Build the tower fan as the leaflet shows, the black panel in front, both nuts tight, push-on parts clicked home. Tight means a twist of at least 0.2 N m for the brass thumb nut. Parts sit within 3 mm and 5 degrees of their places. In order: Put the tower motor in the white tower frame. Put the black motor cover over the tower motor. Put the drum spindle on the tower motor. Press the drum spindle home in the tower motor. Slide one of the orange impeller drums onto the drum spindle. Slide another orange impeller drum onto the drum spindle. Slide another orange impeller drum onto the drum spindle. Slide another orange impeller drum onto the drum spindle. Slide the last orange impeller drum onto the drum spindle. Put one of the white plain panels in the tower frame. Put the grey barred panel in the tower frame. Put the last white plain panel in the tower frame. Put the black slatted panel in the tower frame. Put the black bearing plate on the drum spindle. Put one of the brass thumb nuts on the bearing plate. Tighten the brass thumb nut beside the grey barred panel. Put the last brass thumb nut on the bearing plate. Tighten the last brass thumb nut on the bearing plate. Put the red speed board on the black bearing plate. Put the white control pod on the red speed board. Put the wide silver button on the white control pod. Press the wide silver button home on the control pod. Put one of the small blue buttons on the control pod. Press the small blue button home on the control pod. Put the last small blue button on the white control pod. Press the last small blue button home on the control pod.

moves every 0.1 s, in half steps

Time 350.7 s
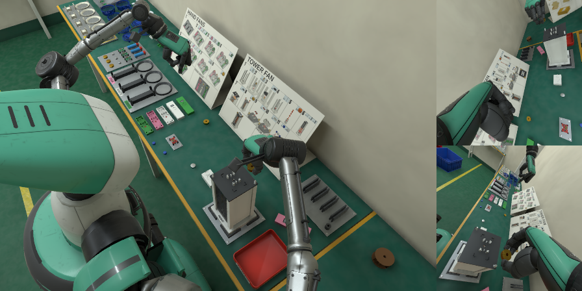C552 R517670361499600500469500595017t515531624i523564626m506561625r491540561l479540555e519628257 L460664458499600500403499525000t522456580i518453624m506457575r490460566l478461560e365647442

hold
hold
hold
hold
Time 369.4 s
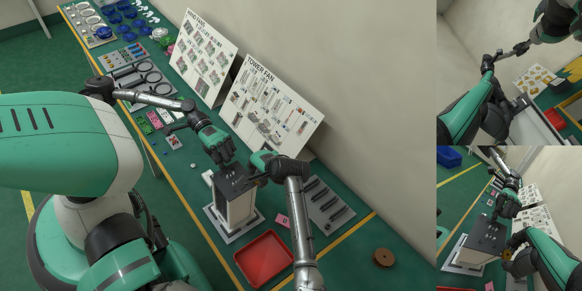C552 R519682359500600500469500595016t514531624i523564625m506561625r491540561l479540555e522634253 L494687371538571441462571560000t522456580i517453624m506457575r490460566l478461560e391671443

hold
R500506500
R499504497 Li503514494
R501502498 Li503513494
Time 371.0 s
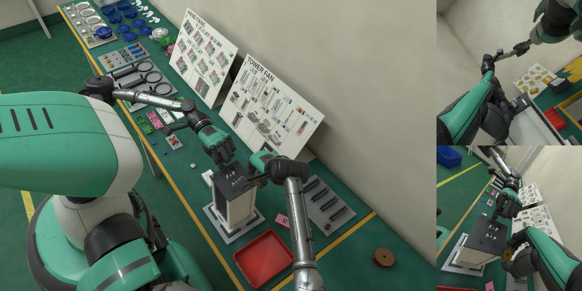C552 R519682358500600500469500595016t514531624i523564625m506561625r491540561l479540555e522634253 L494686371538571441462571560000t522456580i518455624m506457575r490460566l478461560e391670443

R497502501 Li502511495
L501510503i501508496
R501506503
Li502510495
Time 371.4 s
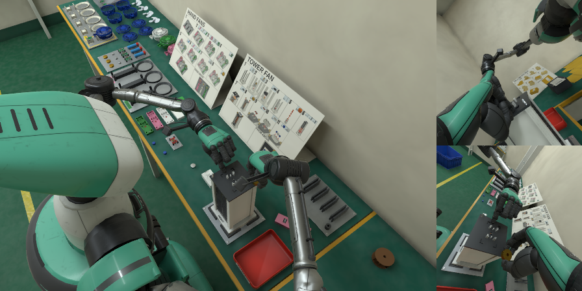C552 R519682358500600500469500595016t514531624i523564625m506561625r491540561l479540555e522634253 L494686371538571441462571560000t522456580i517454624m506457575r490460566l478461560e391670443

R499506502 Li502510496
R497506501 L502510501i501509496
R496504500 Li501510495
R497502501
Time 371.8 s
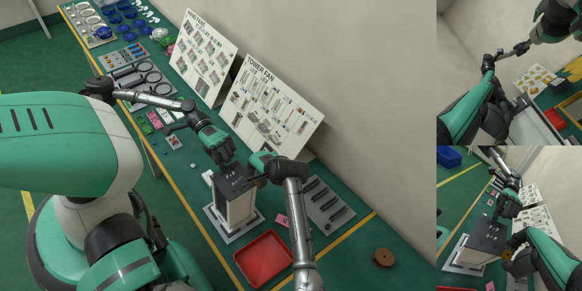C552 R519682358500600500470500595016t514531624i523564625m506560625r491540561l479540555e522635252 L494687371538571441462571560000t522456580i517454624m506457575r490460566l478461560e391670443

R499504502
Li501509496
R502506501
hold
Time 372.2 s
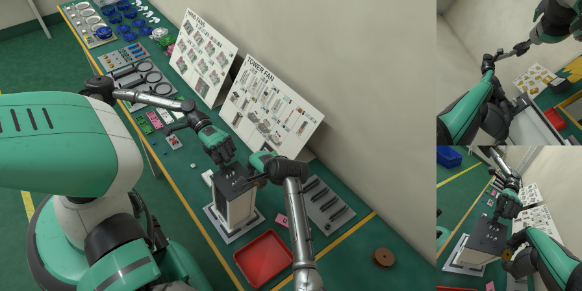C552 R519682358500600500469500595016t514531624i523564625m506560625r491540561l479540555e522635253 L494687371538571441462571560000t522456580i517453624m506457575r490460566l478461560e391671443

R497506501 L502512501i502510495
R496502502
R499504502 Li502510496
Li501509496
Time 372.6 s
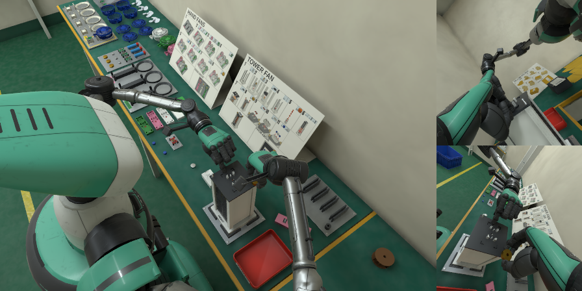C552 R518682358500600500469500595016t514531624i523564625m506560625r491540561l479540555e522635253 L494687371538571440462571560000t522456580i517453624m506457575r490460566l478461560e391671443

hold
R502506501 Li502511495
Li502510496
R498502503
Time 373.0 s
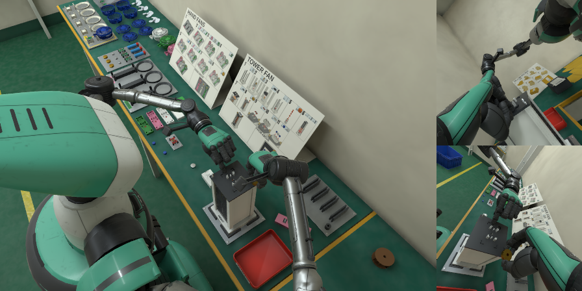C552 R519682358500600500469500595016t514531624i523564625m506560625r491540561l479540555e522635253 L494687371538571441462571560000t522456580i517453624m506457575r490460566l478461560e391671443

Li502511495
Li502512495
R502504501
Li503512494
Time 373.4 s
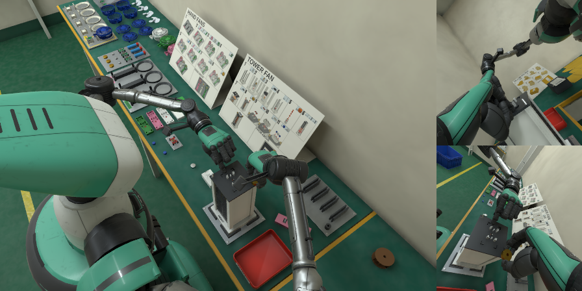C552 R518682358500600500469500595016t514531624i523564625m506560625r491540561l479540555e522635253 L494687371538571441462571560000t522456580i517454624m506457575r490460566l478461560e391671443

R500506500
R499506502 Li503512494
R498504506 L501510503i502511495
R498502506 Li502510496
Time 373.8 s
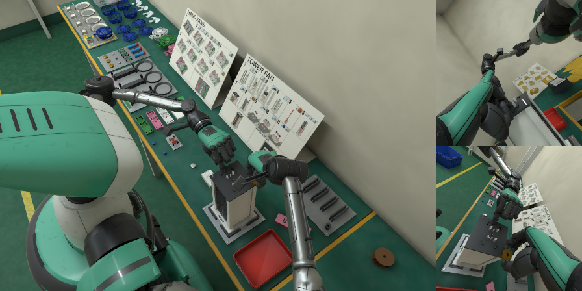C552 R518682358500600500469500595016t514531624i523563625m506560625r491540561l479540555e522635253 L494687371538571441462571560000t522456580i518454624m506457575r490460566l478461560e391671443

R497502505
R498500506 Li501513494
R498500506
R501500503
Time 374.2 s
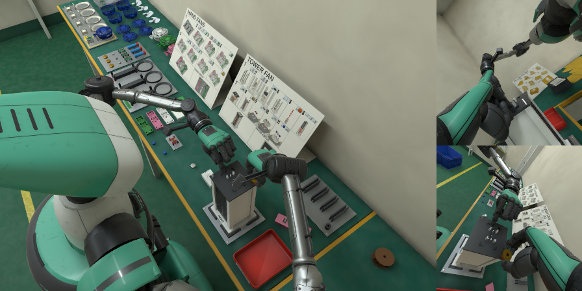C552 R518682359500600500469500595016t514531624i523564625m506560625r491540561l479540555e522634254 L494687371538571441462571560000t522456580i517454624m506457575r490460566l478461560e391671443

R503498502 Li503512494
R505500503
R503502502
R502504501 Li502511495
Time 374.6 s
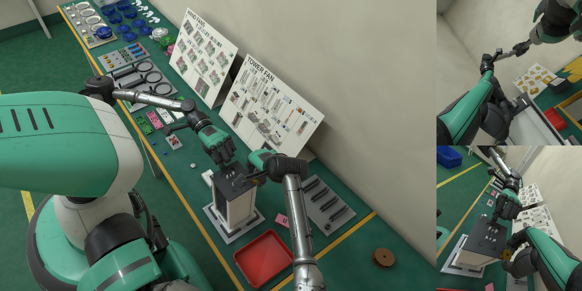C552 R518682359500600500469500595016t514531624i523564625m506561625r491540561l479540555e522634254 L494687371538571441462571560000t522456580i517454624m506457575r490460566l478461560e391671443

R502506501
R502506501 Li502511495
R500506500
R500506500 Li501514494
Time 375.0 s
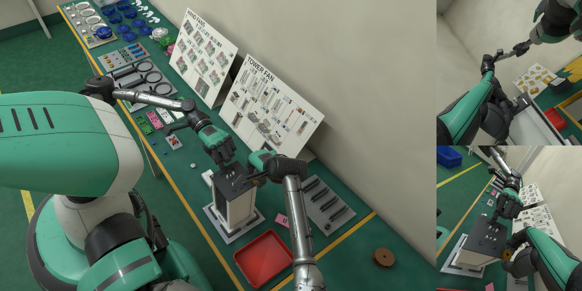C552 R518683360500600500469500595016t514531624i523564625m506561625r491540561l479540555e522635254 L495687371538571441462571560000t522456580i519453624m506457575r490460566l478461560e391671443

R500506500
Li502512494
R502506501499500502500
R502506501 L502512501
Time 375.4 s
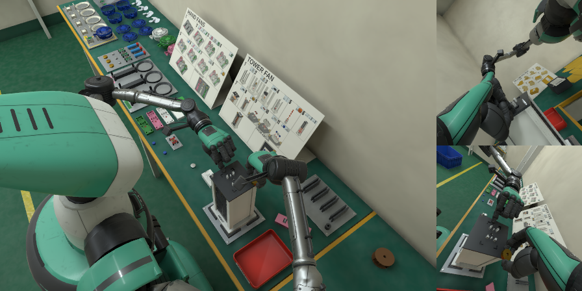C552 R518684359500600500469500595016t515532624i523564626m506561625r491540561l479540555e522635254 L494686371538571440462571560000t521456580i518455623m506457575r490460566l478461560e391670443

R500506500
R500506500 L502510501i502510495
R502508501
R502508501
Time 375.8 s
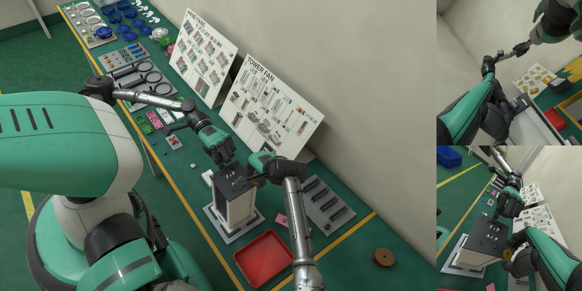C552 R518684360499600500469500595016t514532624i523564626m506561625r491540561l479540555e523635254 L495686371538571441462571560000t521457580i518455623m506457575r490460566l478461560e391671443

Li502509496
hold
Li501508496
R500506500499500502500 Li501508496
R502500501500500500500
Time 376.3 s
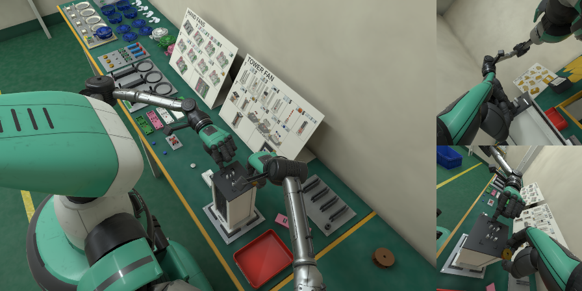C552 R518685360499600500469500595016t514532624i523564625m506560625r491540561l479540555e523635254 L495686371538571441462571560000t521456580i519455624m506457575r490460566l478461560e392670443

Lt500499500i497507497
Li500506498
hold
Li500506497
Rt501504499i500498500m501500500r500500502l500500502 L502510501
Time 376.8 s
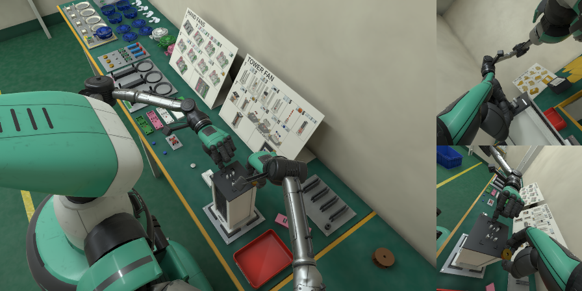C552 R518684360499600500469500595016t514532624i523564626m506561625r491540561l479540555e523635254 L494686371538571441462571560000t521456580i518454624m506457575r490460566l478461560e391670443

R500500500500504500500t501505499i500497499m501499499r499500504l500499504
R499496502500510500500t502510497i500494498m500496498r499501501l500500502
R497496501500522500500t502515495i499492497m500493497r500501498l500500498
R499496502500534500500t502515496
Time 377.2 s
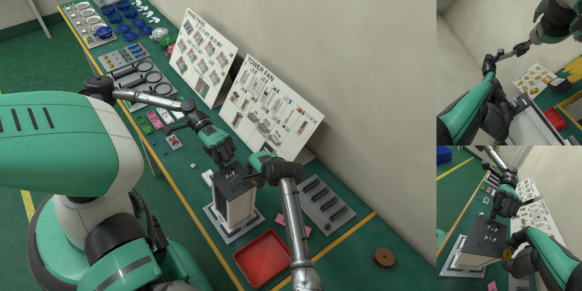C552 R518684359500600500481500598015t514532624i524564625m506561625r490541562l479540556e522635253 L494686371538571440462571560000t521456580i518454624m506457575r490460566l478461560e391670443

R501494503500554500500i499493498r500500497l501501498
R501492503500574500500r500500497l501501498
R500492504500586500500l500501498e492464505
R501494506500590500500t504514495r500501497l500500498e496456524 Li499505498
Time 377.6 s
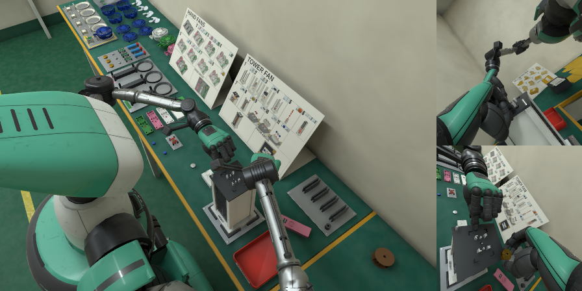C552 R518684360499600499535501594015t513532624i524563625m507561625r490541559l479541553e520630252 L494686371538571441462571560000t521456580i518455623m506457575r490460566l478461560e391670443

R501494503500590500500
R501494503501590498500t504515495l500501498 Li499504498
R499496502501590498500r499501498e503452569 Li499504498
R497496501500592500500
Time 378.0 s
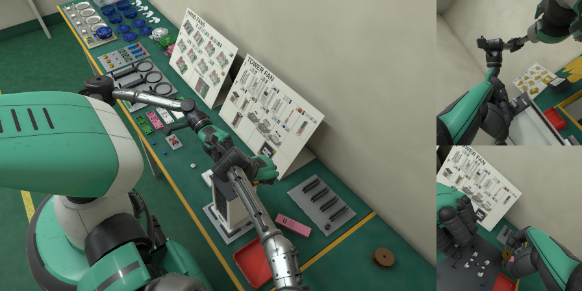C552 R518684359499600501585501552015t514531624i524563625m507561625r490542556l478542551e521622262 L494686371538571441462570560000t521456580i518454624m506457575r490460566l478461560e391670443

R499496502498592499500 Li499505498
R498498503498590499500e494466598
R498498503498580499500 Li499503499
R497500505498566499500 Li498503499
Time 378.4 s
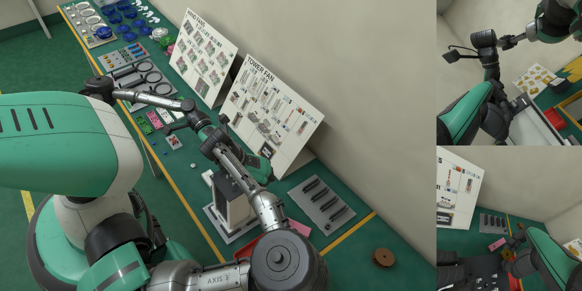C552 R518684359500600501600500493015t514532624i524563625m507561625r490542556l478542551e520615281 L494687371538571441462571560000t521456580i517453624m506457575r490460566l478461560e391671443

R498502503498544499500
R500500504 L503510499
Rt505514496i498493498r500501500 Li498503499
L503512499
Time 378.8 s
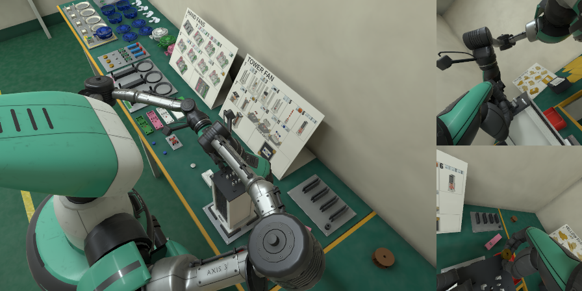C552 R517684359501600500598499480015t514532624i524564625m507561625r490543556l478542551e519615287 L494687371538571441462571560000t521456580i517453624m506457575r490460566l478461560e391671443

hold
R502500504501498503500t502507498i500497499m500497499
R503500502501492503500t499500500i501500500m500501500r500499500
R503498502499476502500t499499500i500501500e500496478
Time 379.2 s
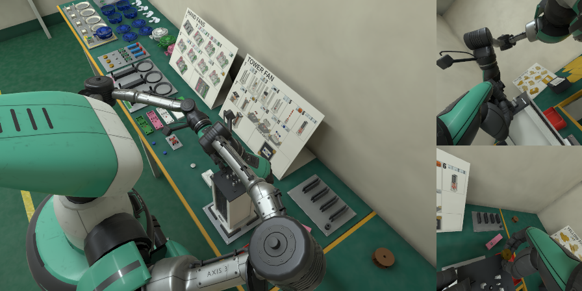C552 R517684359500600500599500484018t514531624i524565625m507562625r490543556l478542551e520615285 L494687371538571441462571560000t521456580i517451625m506457575r490460566l478461560e391671443

R503498502500458500500t499499500i500501500m500502500
R503498502500434500500t500498500i500502500m500502500
R504496500502410501500t500497500i500503500m500503500e507526409 Li499506498
R506496502502398501500t501494500i500505500m500507500r500498502l500500502
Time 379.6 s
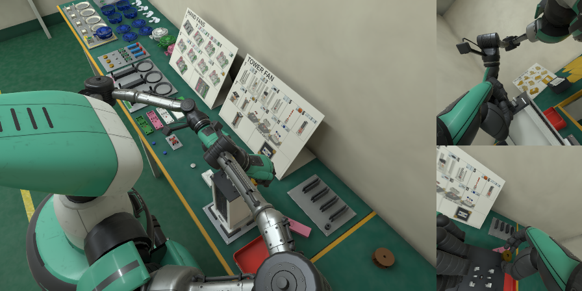C552 R518683360499600499592501538024t514527624i524568625m507565625r490542556l478542551e521617273 L494687371538571440462571560000t521456580i517451625m506457575r490460566l478461560e391671443

R508496503500394500500t501494500i500503500r500499506l500499503
R507496504501396498500t501497500r500500505l501497504e495546416 Li499506498
R506498506503402499500m500501500r500500503l501498505e494540436
R503498507502404501500r500500502l500500503e498538458 L503512499
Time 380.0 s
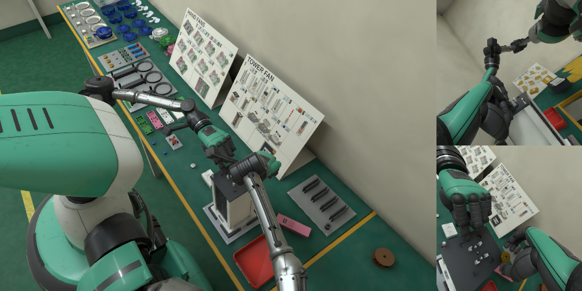C552 R519683361500600498541501591032t515523624i524570625m507571625r490541562l479539557e521626255 L494687371538571441462571560000t521456580i517451625m506457575r490460566l478461560e391671443

R500498504502406501500r500500502l500500503
R498498503502408501500r500500502
R496500502501406503500r500500502e517542514 Li500507497
R494502501501400503500r500500502l501500501
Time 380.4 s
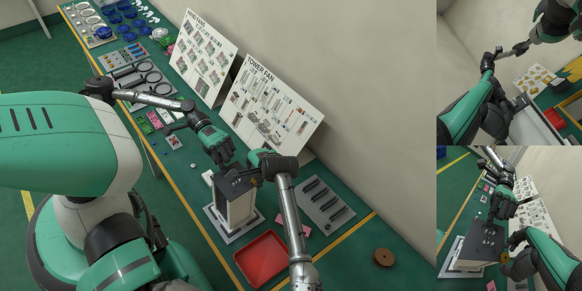C552 R518683361501600499472502596032t515523624i524570625m507571625r490541564l478539559e522634255 L494687371538571441462571560000t521456580i517451625m506457575r490460566l478461560e391671443

R494504501501396503500
R496502500499394502500r500499501 Li499506498
R497502498499394502500e521514582 Li499505498
R497502498499394502500 Li500507498
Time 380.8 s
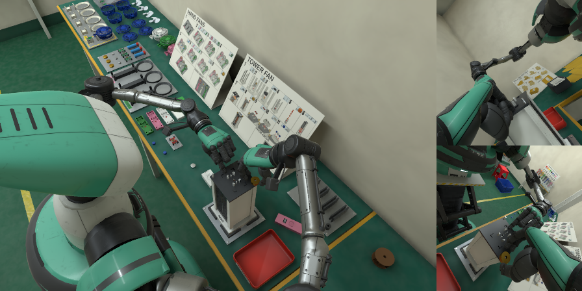C552 R517683361502600500413502549032t515523624i524570625m507571625r490540566l479539559e527640268 L494687371538571441462571560000t521456580i517451625m506457575r490460566l478461560e391671443

R499502497499394502500e510506595 L503510499i500508497
R502502497497396501500e503498595
R504504498497410501500e497492582
R504504498497430501500
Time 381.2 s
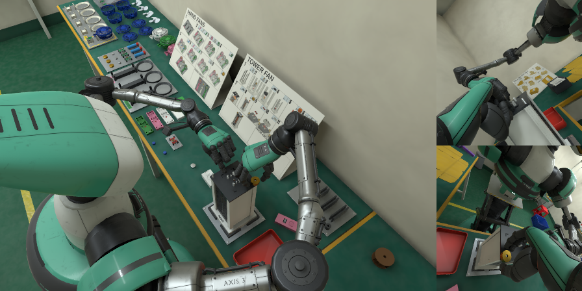C552 R517684360501600501402501481032t515523624i524570625m507571625r490540566l479539559e528640286 L494687371538571440462571560000t521456580i517452625m506457575r490460566l478461560e391671443

R501502498497460501500
Li500508497
hold
hold
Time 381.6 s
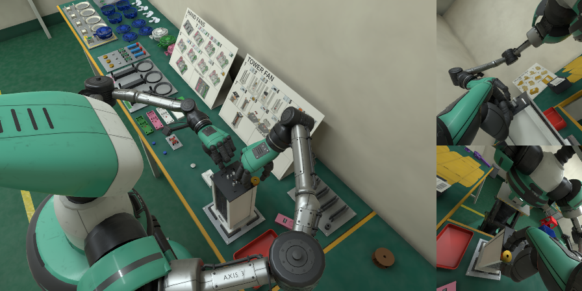C552 R517684360501600501405501469032t515523624i524570625m507571625r490540566l479539559e528640290 L494687371538571441462571560000t521456580i517452625m506457575r490460566l478461560e391671443

R502502501497506501500t500505500i499495500m500495500
R501502503496514502500
R501500503499528502500t500505500i500495500m500495500e501492484
R502498501500544500500t500502500i500495500m500495500
